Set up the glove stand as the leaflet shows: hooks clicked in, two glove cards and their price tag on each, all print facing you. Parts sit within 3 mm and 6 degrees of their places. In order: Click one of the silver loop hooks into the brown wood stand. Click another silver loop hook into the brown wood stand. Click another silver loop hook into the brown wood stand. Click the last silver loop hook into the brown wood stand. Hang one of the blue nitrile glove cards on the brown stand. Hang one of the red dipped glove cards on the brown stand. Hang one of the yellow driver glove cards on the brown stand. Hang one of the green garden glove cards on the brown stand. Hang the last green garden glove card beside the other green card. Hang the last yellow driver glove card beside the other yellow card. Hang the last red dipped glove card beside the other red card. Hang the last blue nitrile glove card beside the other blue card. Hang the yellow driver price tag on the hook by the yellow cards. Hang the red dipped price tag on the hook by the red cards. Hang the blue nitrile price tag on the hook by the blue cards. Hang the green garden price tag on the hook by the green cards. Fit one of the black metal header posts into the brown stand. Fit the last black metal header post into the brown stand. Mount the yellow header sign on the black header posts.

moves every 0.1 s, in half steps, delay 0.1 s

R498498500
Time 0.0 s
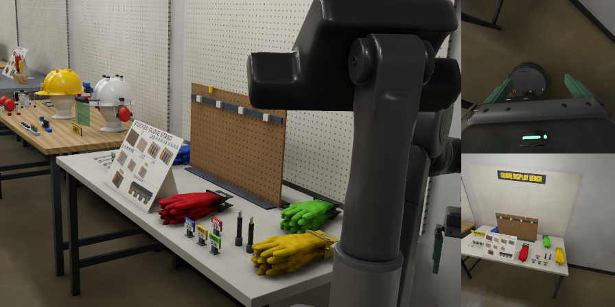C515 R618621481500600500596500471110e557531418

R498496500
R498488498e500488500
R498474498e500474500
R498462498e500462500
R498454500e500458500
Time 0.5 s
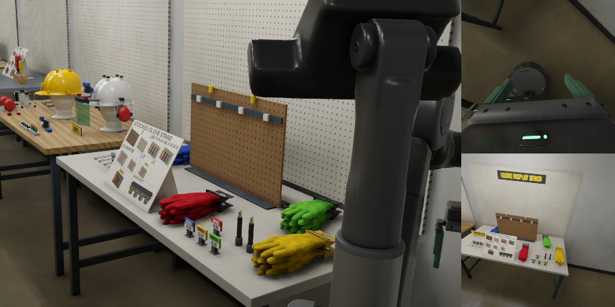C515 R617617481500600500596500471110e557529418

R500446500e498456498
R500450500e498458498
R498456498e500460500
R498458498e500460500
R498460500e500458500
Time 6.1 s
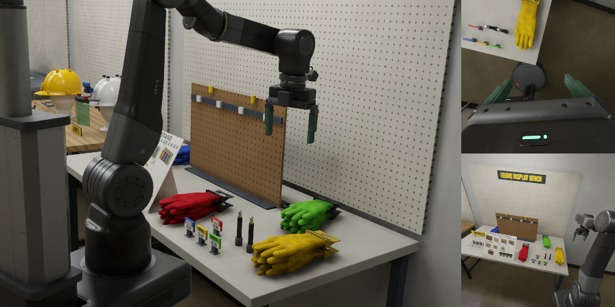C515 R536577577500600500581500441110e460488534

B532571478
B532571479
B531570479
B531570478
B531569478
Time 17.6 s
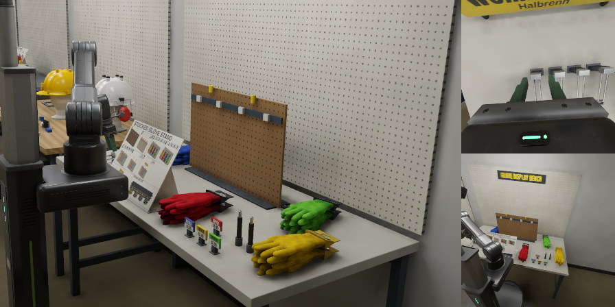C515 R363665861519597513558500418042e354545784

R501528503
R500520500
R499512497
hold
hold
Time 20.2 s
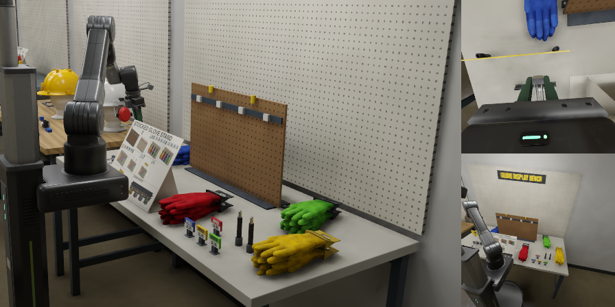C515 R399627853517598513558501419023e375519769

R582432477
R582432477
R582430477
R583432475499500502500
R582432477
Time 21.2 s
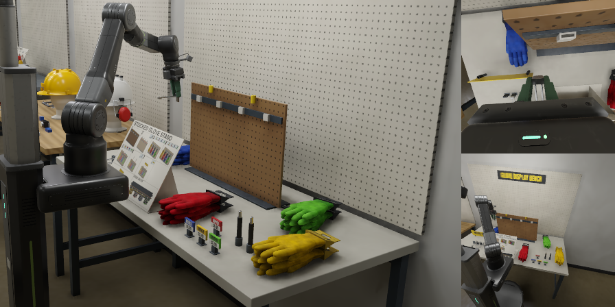C515 R443592840515598511558500419023e395508754

R580454490
R570470497
R551490507
R535502510
R515504506
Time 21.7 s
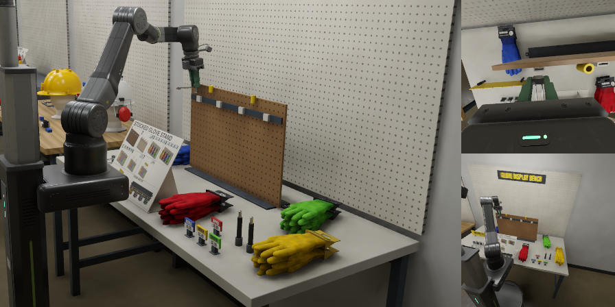C515 R463582839514598511558500419023e405512756

hold
R499496497500500500500
hold
hold
hold
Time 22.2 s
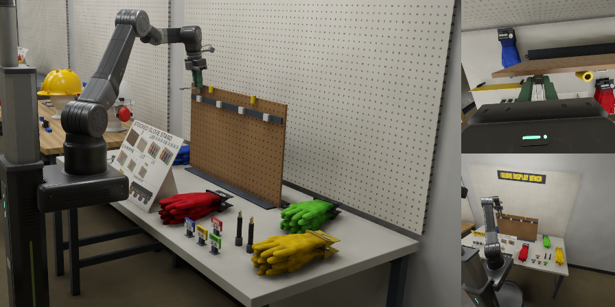C515 R465583840514598510558500419023e406513757

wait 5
R499500497
R501502496
R501504496499500502500
R501504496
R501506496
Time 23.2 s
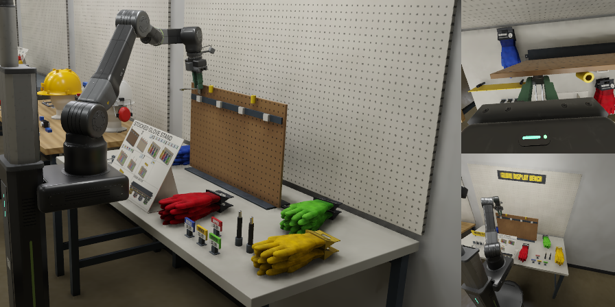C515 R465584840514599510558500419023e406514757

R499508494
R499508494
R499508497
R499510497
R499510497
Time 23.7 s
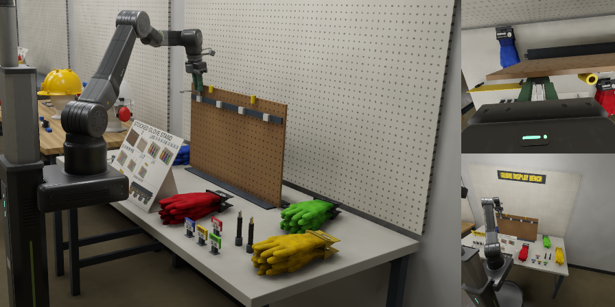C515 R465586840514599510558500419023e407514758

R499508497
R499508497
R499510497
R499510497
R499510497
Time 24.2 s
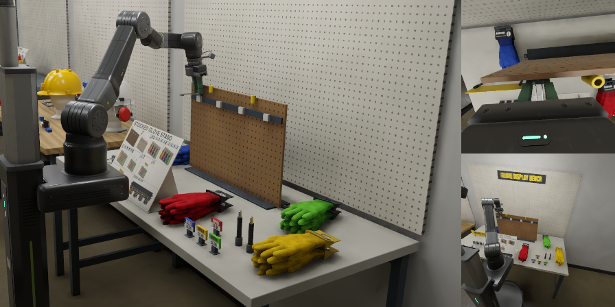C515 R465590840514599510558500419023e407515758

R499508497
R499508497
R499514497
R499518497
R499522497
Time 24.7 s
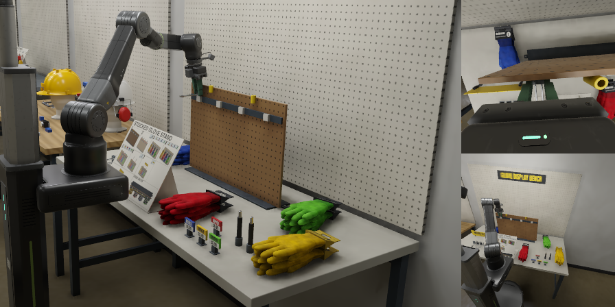C515 R465591840514598511558500419023e407515759

R499522497
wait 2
R499510497
R499500497499500502519
R499498497
hold
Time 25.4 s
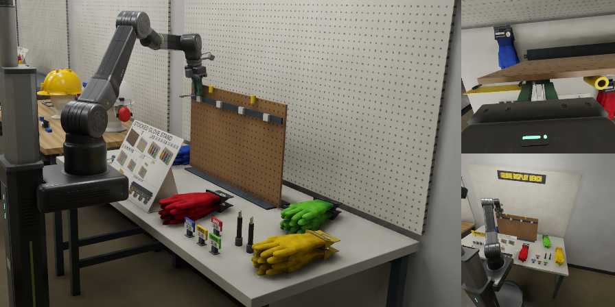C515 R465591840514598510558500419023e407515758

hold
hold
hold
R497492493
R492478490
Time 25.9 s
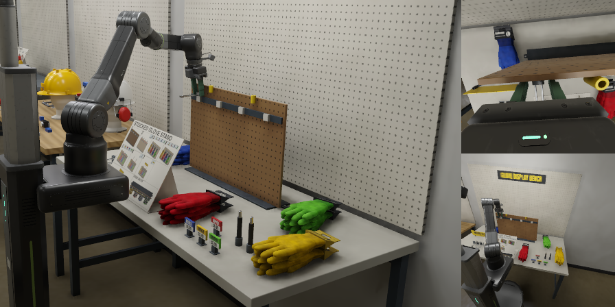C515 R465591840514599510558500419042e407515759

R480462486
R449462489
R417472493
R395490500
R392506505501500498500
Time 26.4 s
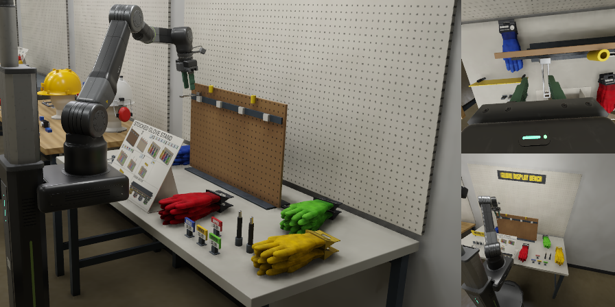C515 R452584839514599510558500419042e401509754

R392520508
R393528511
R395538510
R401548509501500498500
R407558508
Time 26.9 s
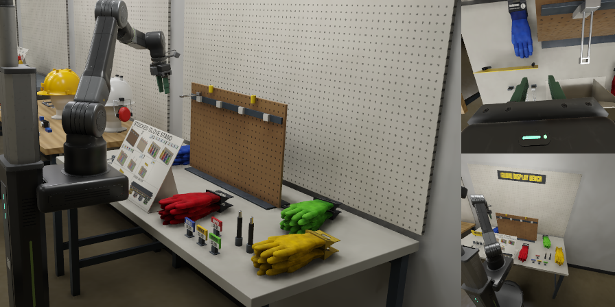C515 R424592843515598510558499419042e388506753

R412566507503500499500
R418574506
R423580505
R428584506501500498500
R431586505
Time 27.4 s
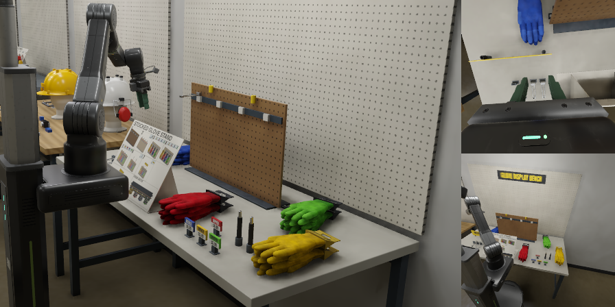C515 R402611846516598511558500419042e378509758

R432588504
R433590505503500499500
R436590504
R438590505
R438590505
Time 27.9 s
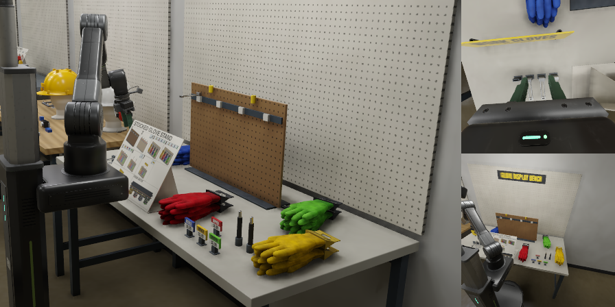C515 R384636848518598512558499418042e368519768

R441590505503500499500
R452584503
R463574501
R480556501
R491540499
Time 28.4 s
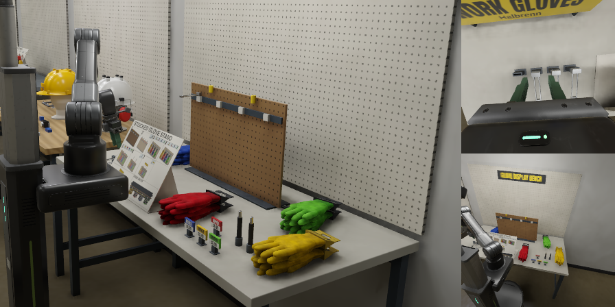C515 R371658850518597513558500418042e359533778

R498520499
hold
hold
hold
R502518504
R504536508501498498500
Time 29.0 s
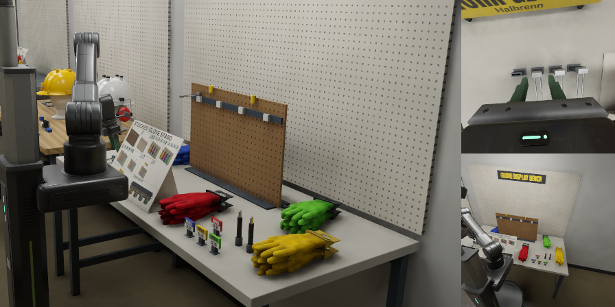C515 R370662850518597513558500418042e358536780

R503542507
R501532503
R501518498
R501506498500500500500
hold
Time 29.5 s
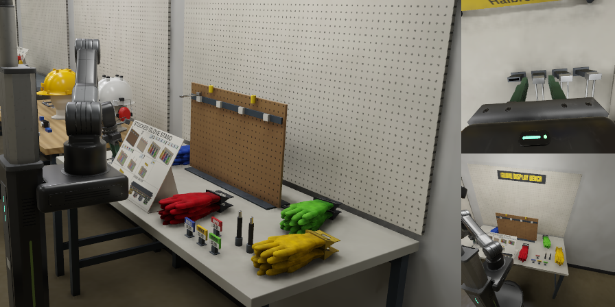C515 R371671851519597514559500419042e357543784

R499498497500500500460
R499498497500500500460
R499498497500500500460
R501498498500500500460
hold
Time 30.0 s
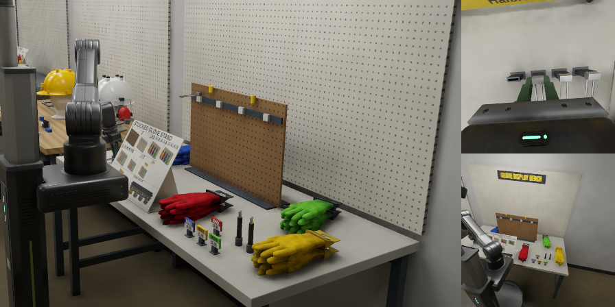C515 R371671851519597513558500419023e357543784

hold
R501494498
R501478498
R501456498
R510428492
R522408486
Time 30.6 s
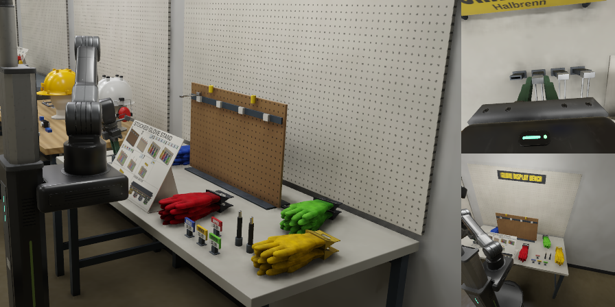C515 R371665851519597513559500419023e358540782

R534402475
R546404466
R553408462499500502500
R556410461
R559412461
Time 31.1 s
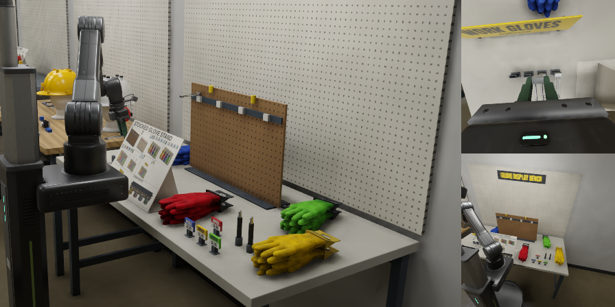C515 R382640843518597513559500419023e365521770

R559414461
R560414459497502501500
R559414458
R560414459
R565416460
